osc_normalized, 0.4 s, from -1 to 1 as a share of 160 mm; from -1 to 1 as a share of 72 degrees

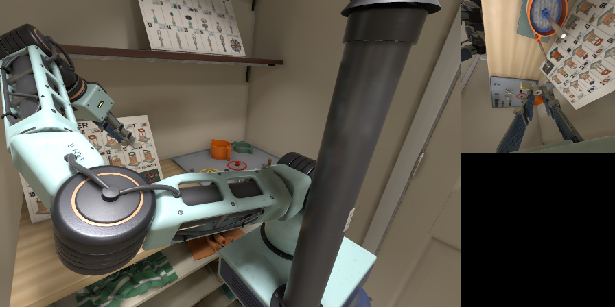R 467 238 277, 35 -54 -77, 84 54 0, 21. Base. Camera -167 374 499, 70 -59 -40, -63 -78 6

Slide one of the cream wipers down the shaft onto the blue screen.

[0.085, 0.533, 0.014, -0.016, -0.011, 0.101, 0.99, 0.000, 0.000, 0.000]
